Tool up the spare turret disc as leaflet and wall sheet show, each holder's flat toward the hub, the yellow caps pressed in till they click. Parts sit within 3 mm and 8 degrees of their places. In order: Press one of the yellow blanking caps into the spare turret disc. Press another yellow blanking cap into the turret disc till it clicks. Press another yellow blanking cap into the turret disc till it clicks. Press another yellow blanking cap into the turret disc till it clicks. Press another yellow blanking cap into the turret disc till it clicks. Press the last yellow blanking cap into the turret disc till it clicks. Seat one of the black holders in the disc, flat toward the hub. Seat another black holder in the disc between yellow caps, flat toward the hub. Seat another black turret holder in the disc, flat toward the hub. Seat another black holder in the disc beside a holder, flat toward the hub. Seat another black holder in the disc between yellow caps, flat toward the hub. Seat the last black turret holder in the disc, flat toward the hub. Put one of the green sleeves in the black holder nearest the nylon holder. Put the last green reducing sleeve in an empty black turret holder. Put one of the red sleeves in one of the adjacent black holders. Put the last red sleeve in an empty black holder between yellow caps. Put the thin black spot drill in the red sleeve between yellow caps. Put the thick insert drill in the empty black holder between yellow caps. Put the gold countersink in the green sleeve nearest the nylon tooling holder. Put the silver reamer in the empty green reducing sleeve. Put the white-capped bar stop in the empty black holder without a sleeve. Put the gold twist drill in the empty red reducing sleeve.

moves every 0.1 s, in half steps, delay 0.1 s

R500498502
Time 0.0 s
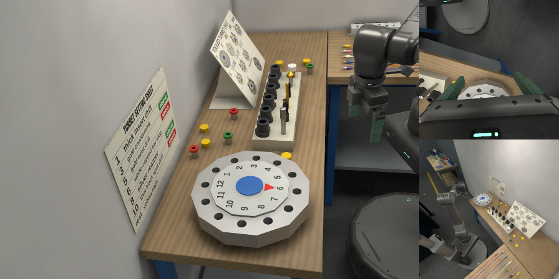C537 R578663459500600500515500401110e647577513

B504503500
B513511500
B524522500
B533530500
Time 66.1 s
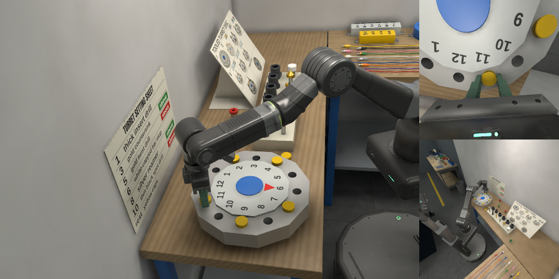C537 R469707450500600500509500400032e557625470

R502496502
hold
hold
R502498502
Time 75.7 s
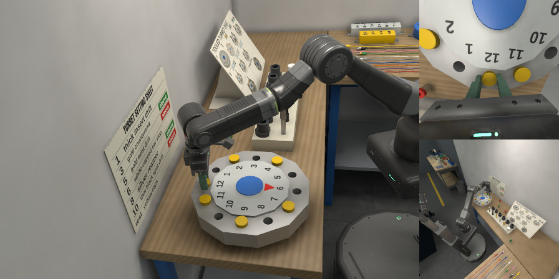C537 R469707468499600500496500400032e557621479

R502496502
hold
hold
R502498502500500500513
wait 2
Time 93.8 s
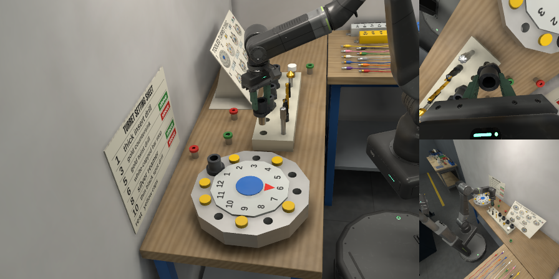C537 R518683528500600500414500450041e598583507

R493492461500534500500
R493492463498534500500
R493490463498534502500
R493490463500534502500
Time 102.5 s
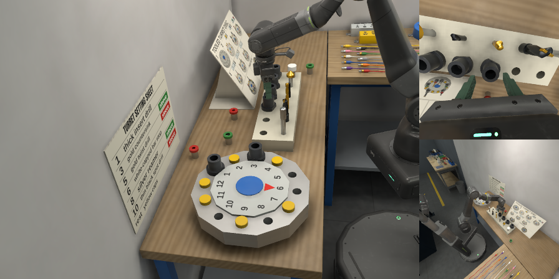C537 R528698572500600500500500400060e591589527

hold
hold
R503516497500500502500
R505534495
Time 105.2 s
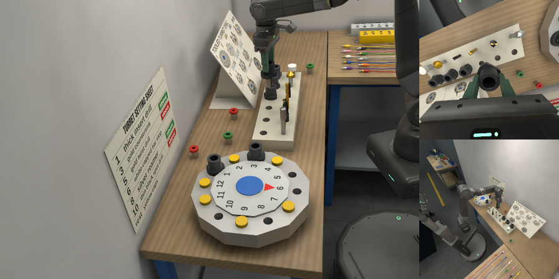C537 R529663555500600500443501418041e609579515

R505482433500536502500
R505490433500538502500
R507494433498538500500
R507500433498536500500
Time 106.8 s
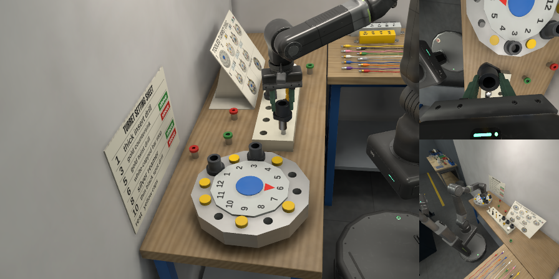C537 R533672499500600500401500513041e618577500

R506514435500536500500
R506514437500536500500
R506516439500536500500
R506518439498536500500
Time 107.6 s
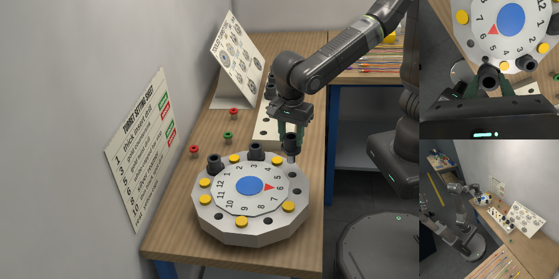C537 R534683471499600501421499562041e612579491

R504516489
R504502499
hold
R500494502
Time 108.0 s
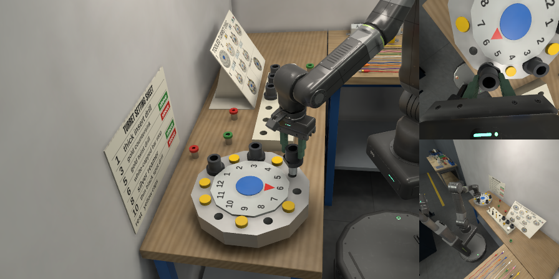C537 R534687469500600501423499564041e611580489

hold
hold
R503494503
R501494504
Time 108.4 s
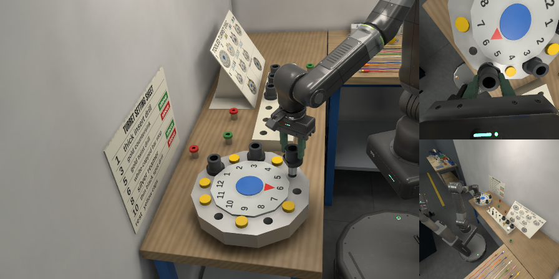C537 R534687469500600501423499564041e610580489

R501494504
hold
hold
hold
R502502502498500500500
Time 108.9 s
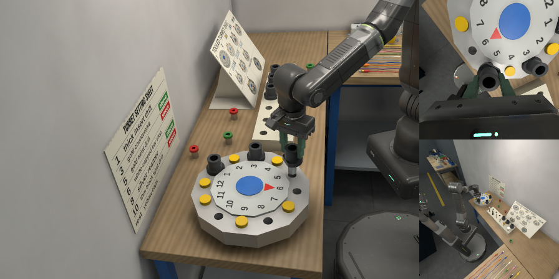C537 R534687469500600501423499564041e610580490

R502508502498500498500
R500512502
R500514500
R502522500
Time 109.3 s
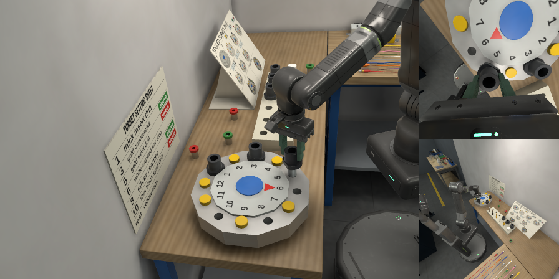C537 R534691469500600500423500564041e608581489

R504528501
R504528501
R502526502
R502522502
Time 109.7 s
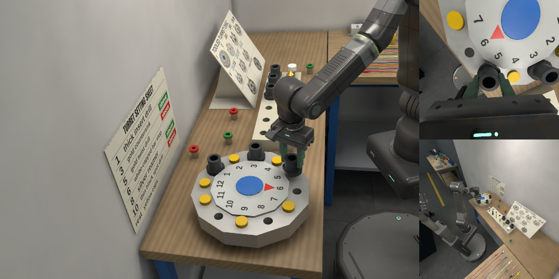C537 R534698469500600500423500564041e604582487

R502516502
R502508502
hold
hold
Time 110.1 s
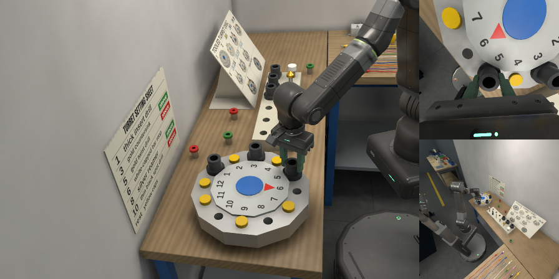C537 R534701469500600500423500564041e603583486

R502502502500500500512
R502500502
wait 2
R502496500
R502494500
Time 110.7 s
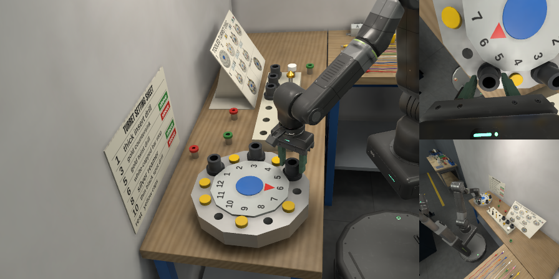C537 R534701469500600500423500564053e603583486

R502488502
R502482502
R502474502
R501466506500498500500
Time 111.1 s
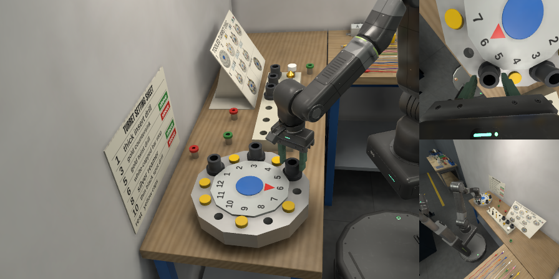C537 R534697469500600500423500564053e605582487

R502456534500494500500
R501450567500488500507
R501458592500484500500
R499474603500482500500
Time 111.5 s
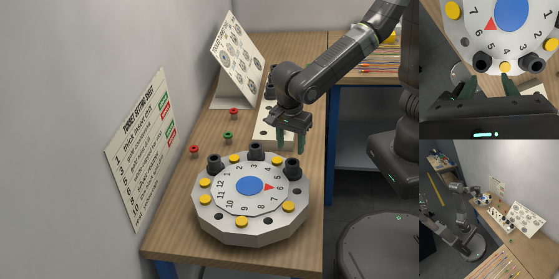C537 R534688482500600500418500558053e611579494

R500482607500482500500
R500484609500480500500
R500486609502480500500
R500486609502482500500
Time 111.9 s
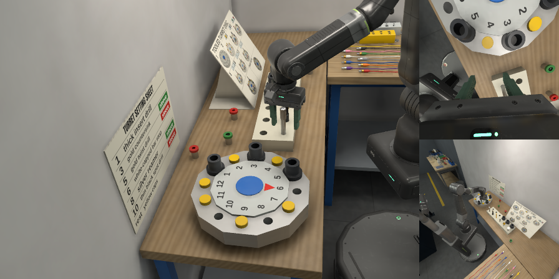C537 R534684506500600499411501545060e613578501

R500486607502482500500
R500486607502480502500
R500486609502480502500
R500486609502480500500
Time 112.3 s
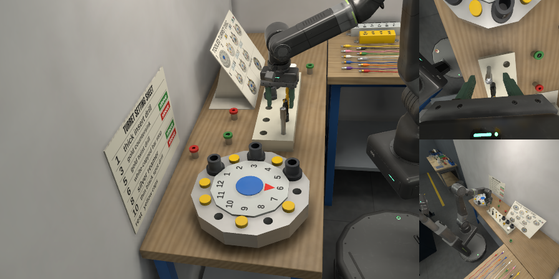C537 R534681533500600499404500530060e612578508

R500488607502480500500
R500490607502482500500
R500494609500482500500
R500500609500480500500
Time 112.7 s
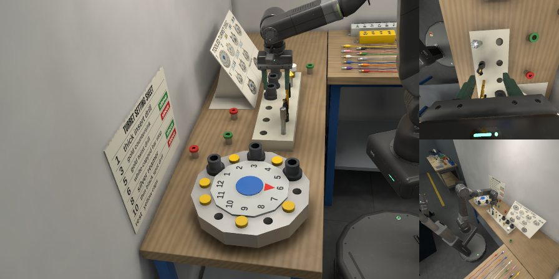C537 R533679554500600499401500517060e607580516

R500504607502480500500
R499510605502482500500
R501524602502482500500
R502536596502480502500
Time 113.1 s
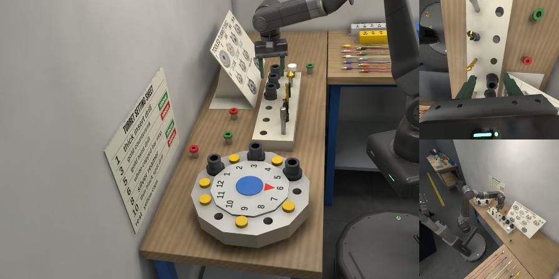C537 R533682578500600499400501502060e599585526

R501552578502482502500
R501562557502486500500
R501560533502492500500
R501548512
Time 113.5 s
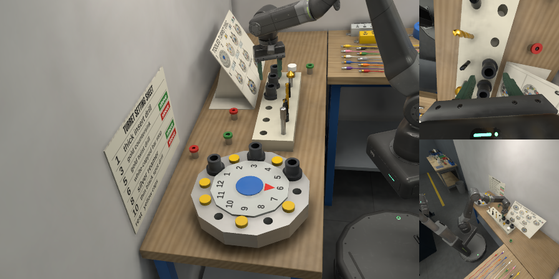C537 R533696592500600500400500491060e592591536

R502524502
hold
hold
R502498498500498500500
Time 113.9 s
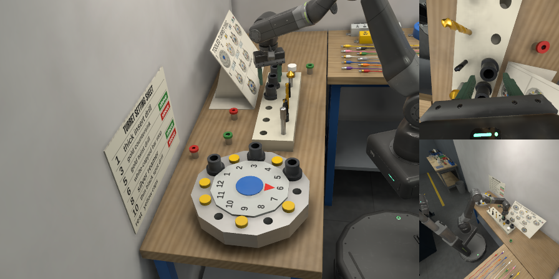C537 R533698592500600500400500491060e591592537

hold
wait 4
R503498495
hold
hold
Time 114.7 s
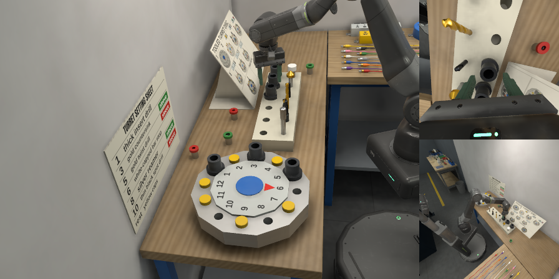C537 R533698591500600500400500490060e591592537

hold
R504516499500502502500
R503534497
R503538497
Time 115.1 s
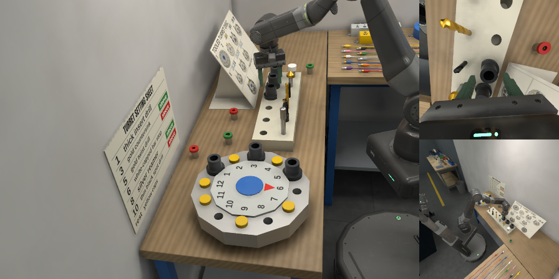C537 R533702591500600500400500491060e590593537

R502530498500500500466
R502516500
R503506497
R503502497
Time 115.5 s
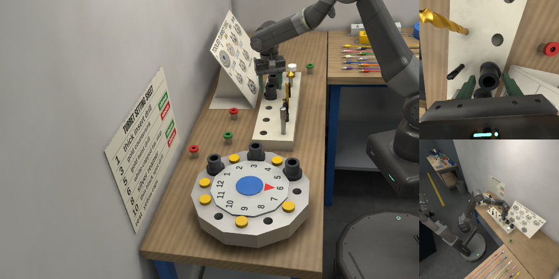C537 R533706591500600500400500491054e588594538

hold
hold
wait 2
R502476500
R502450500
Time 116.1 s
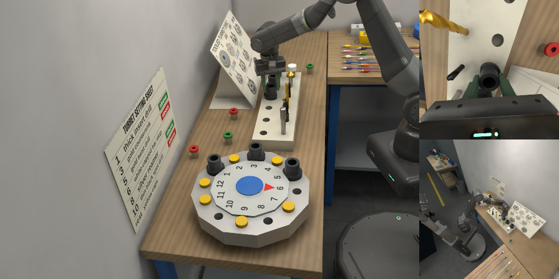C537 R533706591500600500400500491041e588594538

R502422500
R502404498500498502500
R502404489500486502500
R502412483500472500500
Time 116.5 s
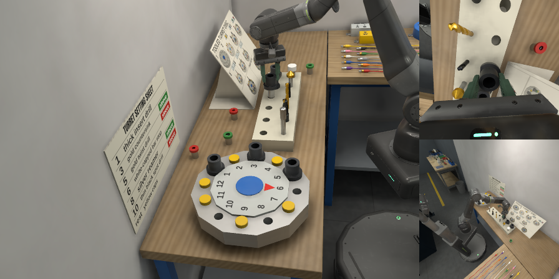C537 R533690591499600500401499489041e595588534

R502426473500466500500
R502438465500464500500
R502450454502464500500
R501456451502464502500
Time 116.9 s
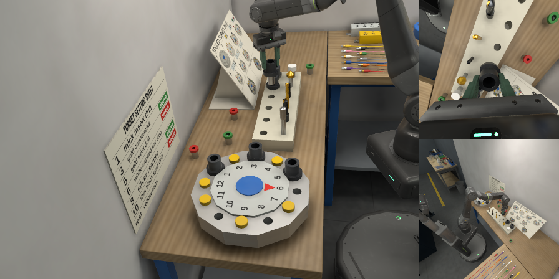C537 R533676584500600500407500464041e601584528

R502460444500464502500
R503464444500466500500
R503470442500466500500
R502474438500464500500
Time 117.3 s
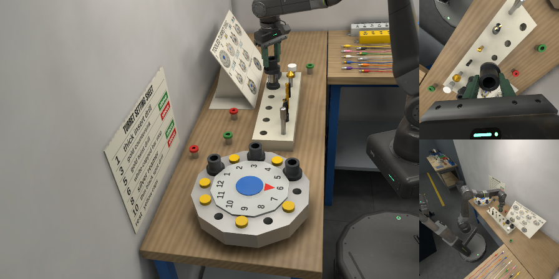C537 R533668573500600501420500440041e607581521

R504478436500464500500
R504480437500464500500
R504482437500466500500
R502482436500466500500
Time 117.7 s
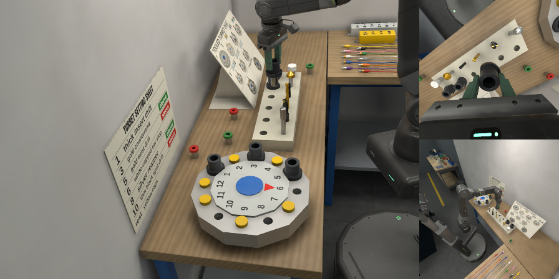C537 R534664557500600501442500419041e612578515

R501484434500464500500
R504488436500464500500
R504490436500464500500
R504490436498464500500
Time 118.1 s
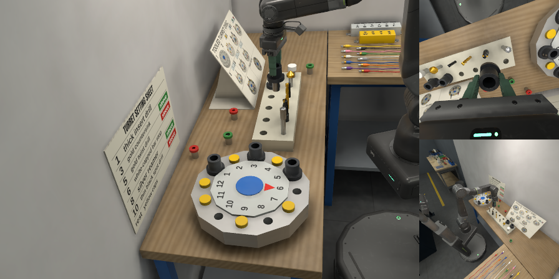C537 R534663545500600501463501407041e616577510

R502490436498466500500
R502490436500466500500
R504492436500464500500
R504494436500464500500
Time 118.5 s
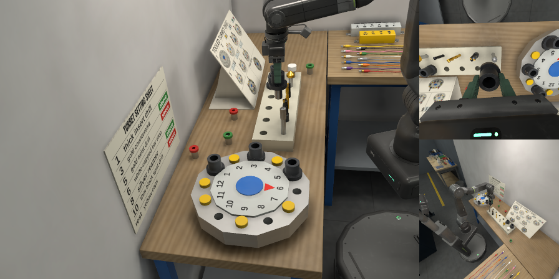C537 R534662529500600500493500400041e620576507

R504494436500466500500
R502494436500466500500
R502494436500464500500
R502496436500464500500
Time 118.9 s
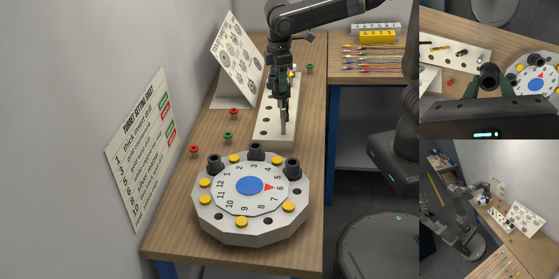C537 R534662516500600501517501401041e622576504

R504496437500464500500
R504496437498464500500
R502496436498466500500
R502498436500466500500
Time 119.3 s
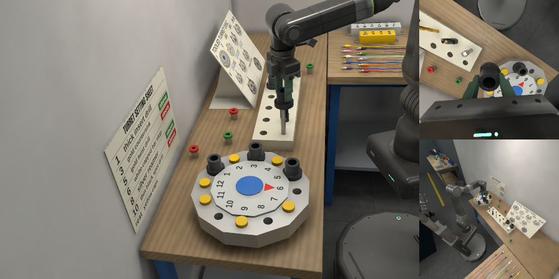C537 R534662502500600500544500410041e622576502

R502500438500464500500
R502502438500464500500
R502502438500464500500
R504502437500466500500
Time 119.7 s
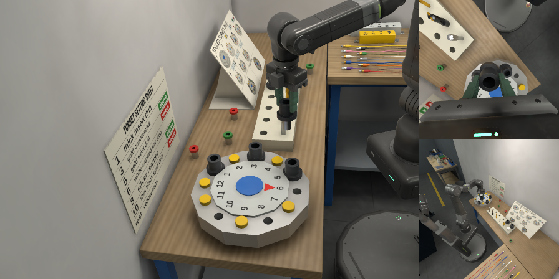C537 R534663488500600501566500425041e621576498

R504504437498466500500
R502508438498464500500
R503510440500464500500
R503512442500466500500
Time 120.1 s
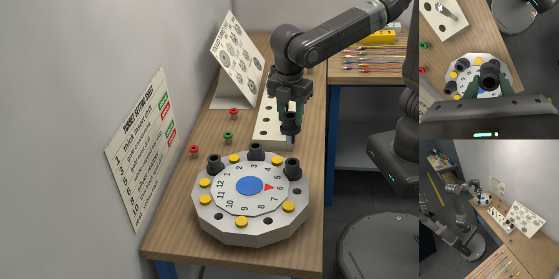C537 R534666474500600500584500446041e619577494

R503516442500466500500
R502522444500464500500
R502528448500464500500
R503534452498466500500
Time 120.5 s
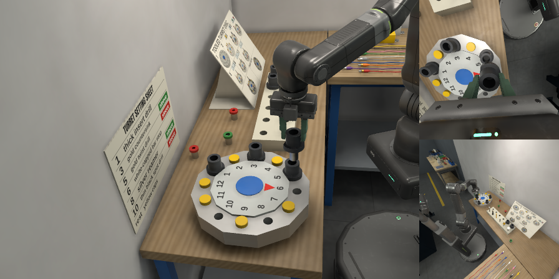C537 R534671461500600501596500471041e615579489

R503542458498466500500
R503550467500468500500
R501548479500480500500
R502540491500490500500
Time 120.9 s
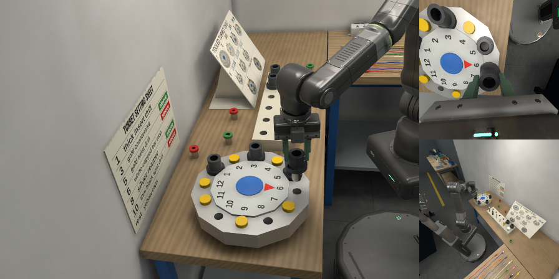C537 R534682452500600501600500495041e609581483

R504520499
hold
hold
hold
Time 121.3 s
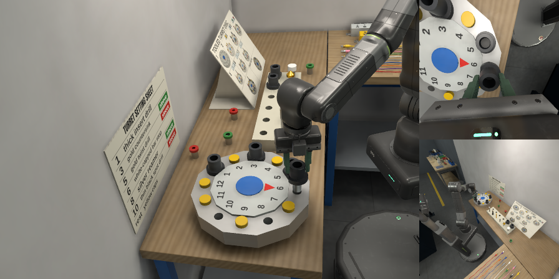C537 R534687451500600501600500497041e608582482

hold
hold
R501494504
hold
hold
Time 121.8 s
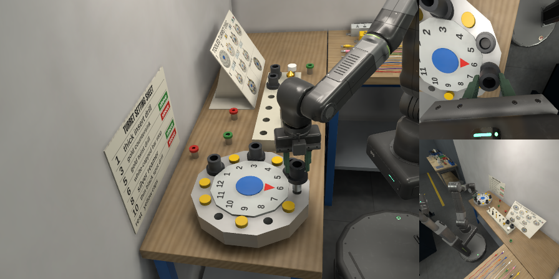C537 R534687452500600501600500497041e608582482

R503494503
hold
hold
R500502502
R500508502500498500500
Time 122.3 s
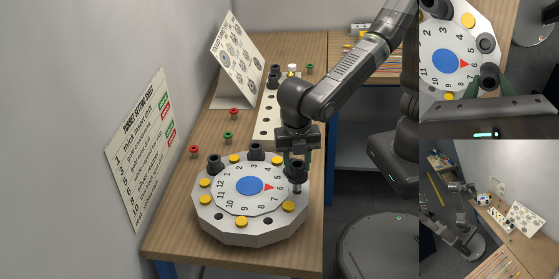C537 R534688452500600500600500497041e608582482

R502512502
R505514503
R503522503
R500528502
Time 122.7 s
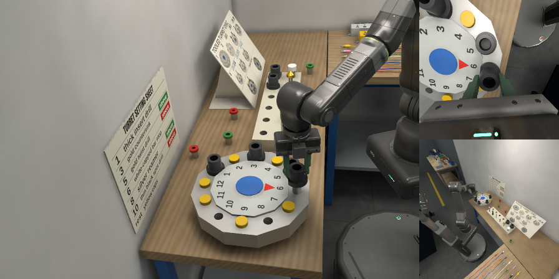C537 R534691452500600500600500498041e606583481

R502528502
R502524502
R502522502
R502518502
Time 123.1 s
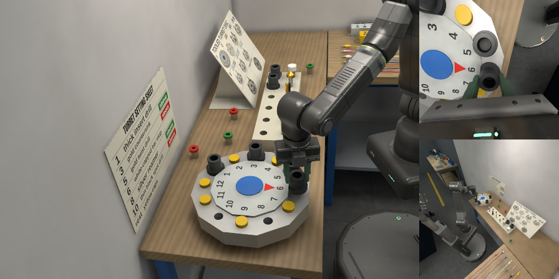C537 R534699452500600501600500498041e603585479

R502508502
hold
hold
R502500502500500500512
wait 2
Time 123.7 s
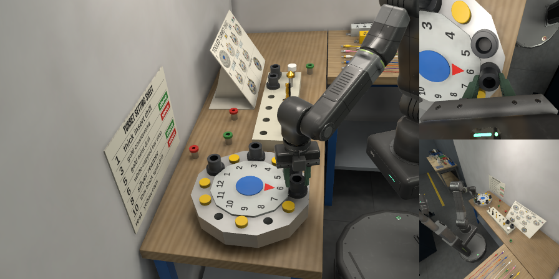C537 R534701452500600500600500498041e602585478

R502498502
hold
R500494502
R500488502
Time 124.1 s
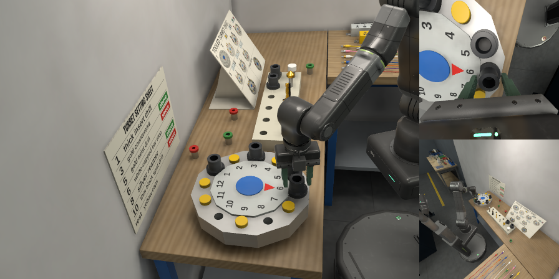C537 R534700452500600501600500498053e602585479

R502480502
R502474502
R502466508500502500500
R502458536500508500500
